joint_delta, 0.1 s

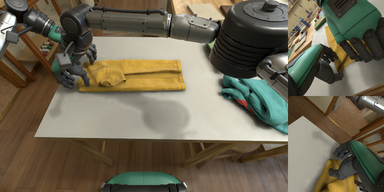R joints 99 -4 -93 72 98 -57 -17, 442 224 887, 0 -10 -99, 0 99 -10, 43, tips 15 18 124, 21 75 126, 4 76 125, -12 76 122, -28 78 109. L joints 59 39 -27 73 93 -96 -71, 556 231 887, 1 -14 -99, 1 99 -14, 42, tips 15 -18 124, 21 -76 126, 4 -75 125, -13 -77 121, -27 -78 109. Torso joints 205. Base. Head 0 46. Camera 153 0 1240, 56 0 -83, 0 -100 0

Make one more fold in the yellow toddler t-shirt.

R483500508498480496500499t500500500i500500500m500499500r500500500l500500500 L494499499498498505494500t500500500i500500500m500500500r500500500l500500500
